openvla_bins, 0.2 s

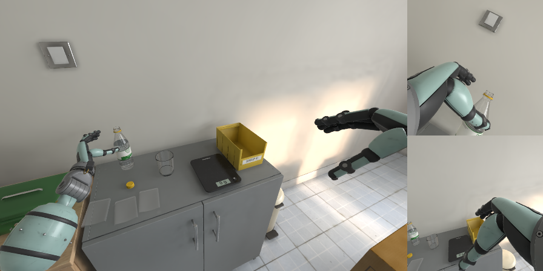R 233 18 319, -62 37 69, 22 -76 61, 96, tips 15 -12 123, 21 106 124, 4 106 125, -13 107 122. L -383 24 676, 36 -32 88, 79 60 -11, 90, tips 15 5 124, 21 -99 126, 4 -99 125, -12 -100 122. Camera 552, 0 -86 -50

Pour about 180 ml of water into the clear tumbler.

128 128 128 128 128 128 255 128 128 128 128 128 128 128 128 128 128 128 128 125 157 151 110 141 88 237 128 128 128 128 128 128 128 128 128 128 128 128
